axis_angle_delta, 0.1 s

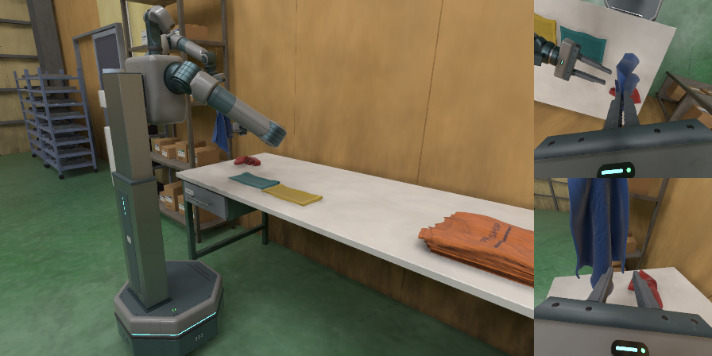R 539 59 1048, 27 89 -37, 96 -30 -1, 45. L 499 145 1226, 19 -6 -98, -40 91 -14, 5. Base. Camera -644 -1474 1356, 66 69 -30, 72 -69 -1

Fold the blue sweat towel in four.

right position: 0.7 2.2 -1.0; rotation: -0.48 0.19 -0.86 0.1
left position: 0.0 0.0 0.0; rotation: -0.12 0.07 0.99 0.2; gripper: 0.0
base: 0.0 0.0 0.0
